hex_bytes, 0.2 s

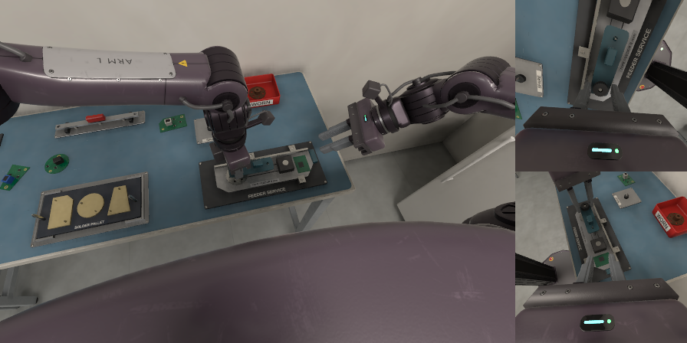R 163 485 330, -72 69 3, 5 0 100, 28. L -57 543 294, 0 100 0, 39 0 -92, 37. Base. Head -14 62. Camera 610, 0 89 46, 100 0 0

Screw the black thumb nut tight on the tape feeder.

800800800800800800BFB7FB8007FD8048012ECAAD800800800800800
